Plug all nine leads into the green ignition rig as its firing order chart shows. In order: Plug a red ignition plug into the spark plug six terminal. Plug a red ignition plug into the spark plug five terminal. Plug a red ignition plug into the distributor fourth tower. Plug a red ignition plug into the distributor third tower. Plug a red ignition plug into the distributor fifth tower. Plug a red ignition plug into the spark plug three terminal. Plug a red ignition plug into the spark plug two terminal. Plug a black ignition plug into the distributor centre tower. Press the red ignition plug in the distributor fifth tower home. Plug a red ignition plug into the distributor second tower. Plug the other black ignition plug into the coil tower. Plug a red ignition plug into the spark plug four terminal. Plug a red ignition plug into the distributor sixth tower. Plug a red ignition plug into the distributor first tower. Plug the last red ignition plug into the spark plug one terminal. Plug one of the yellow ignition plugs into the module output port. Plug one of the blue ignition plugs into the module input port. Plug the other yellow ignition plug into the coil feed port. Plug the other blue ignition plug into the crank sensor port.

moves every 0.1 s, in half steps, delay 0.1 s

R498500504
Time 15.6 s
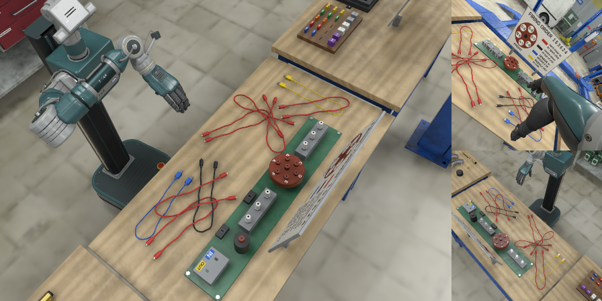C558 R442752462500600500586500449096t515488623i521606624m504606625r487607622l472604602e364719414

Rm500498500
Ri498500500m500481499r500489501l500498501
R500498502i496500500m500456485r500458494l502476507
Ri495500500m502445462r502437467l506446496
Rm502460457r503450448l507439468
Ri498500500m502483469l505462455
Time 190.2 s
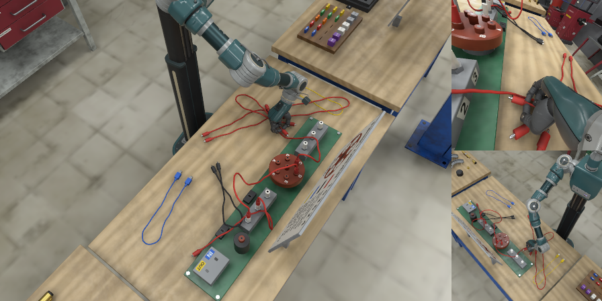C558 R543844490518595476410506456000t518537605i520554606m506544569r490540561l479539555e506743484

R500490504t502516490m500500497r500500497l500501498
R498478504
R494460506m500500497r500501498l500501498
R486442509
R473422511504502498500
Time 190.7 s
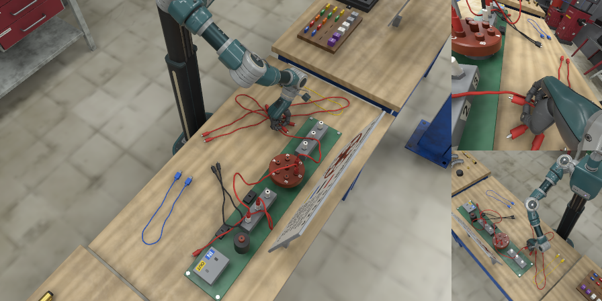C558 R542838490519595476411506456000t518538605i520554606m506544565r490540558l478541552e506740481

R461406514508504498500i502484490m500501498r499501499l500501499
R453404514514508497500
R447408513518514499500
R444414511522520501500t503517490i503484490r500502499
R444422509524524501500
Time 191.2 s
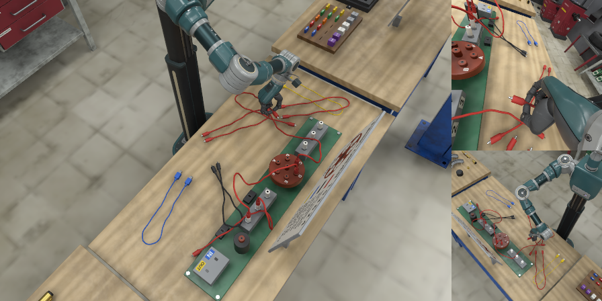C558 R530814493519597485408513464000t517538605i520554607m506545563r490541557l478542551e498726463

R448434504526526501500
R452446502528528499500
R456458500528528499500
R458466498526528499500
R462474496526528497500
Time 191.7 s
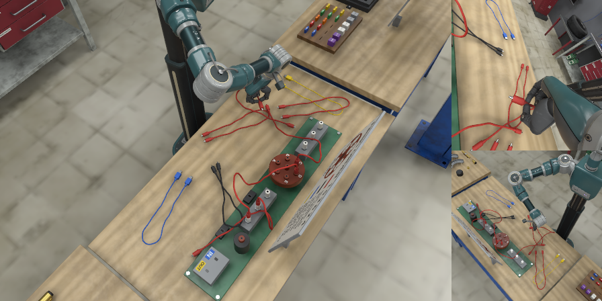C558 R516798494520598506402520494000t517538606i519554607m506545563r490543556l478542551e474717447

R466482494526528495500
R470488491526528493500
R471490489526526493500
R473494489526528491500
R475498489524528489500
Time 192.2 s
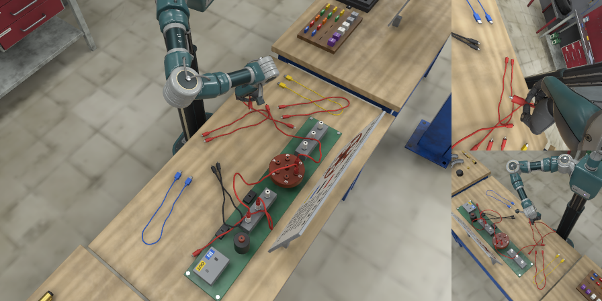C558 R508794491530593523406524525000t517538606i519554607m506545563r490543556l478542551e452714441

R477498489522528489500
R477498487522528489500
R481500485521530487500
R483500483519530485500
R483500483519528483500
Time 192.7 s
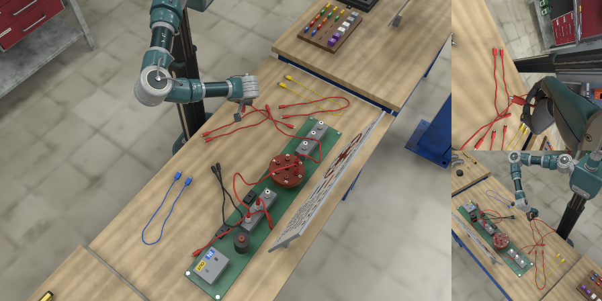C558 R504794487548583530420526554000t517538606i519554607m506545563r490543556l478542551e432711442

R487498481519528483500
R489498478517530483500
R491500478517530481500
R495500476515530481500
R497498474513530479500
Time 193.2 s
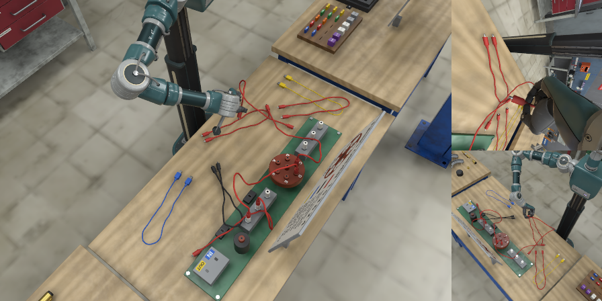C558 R502793480568568526443526578000t517538606i519554607m506545563r490543556l478542551e418706445

R501498472513528479500
R503500470513528479500
R504500468511530479500
R506498468509530478500
R508498468509530478500
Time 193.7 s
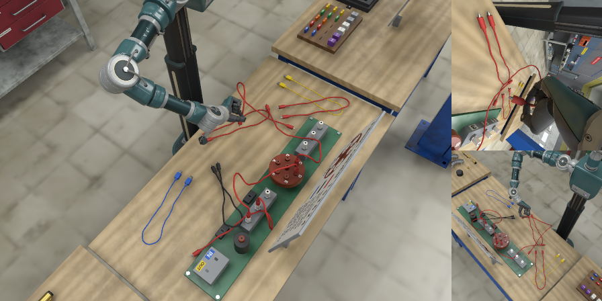C558 R504793470585551512472525593000t517537606i519554607m506545563r490543556l478542551e412703447

R512498465507530478500
R516498463505532478500
R518498463505532478500
R520498463505532478500
R524498461503532480500
